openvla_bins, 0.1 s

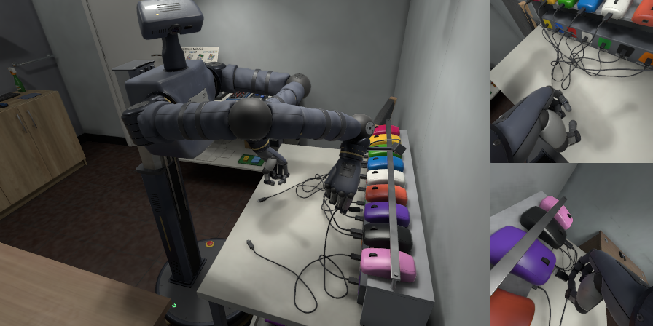R 262 127 791, 1 84 54, -46 49 -74, 0, tips 16 38 107, 19 51 108, 7 45 63, -10 44 55, -22 42 50. L 101 76 971, -2 100 7, -76 3 -65, 10, tips 17 -30 107, 18 -65 108, 6 -44 74, -10 -40 66, -21 -39 59. Base. Camera 672, -8 -86 -51

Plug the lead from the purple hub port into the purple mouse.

128 128 128 131 129 131 0 128 128 128 128 128 128 128 128 128 128 128 128 128 128 128 128 128 128 128 128 128 26 128 128 128 128 128 128 128 128 128 128 128 128 128 128 128 128 128 128
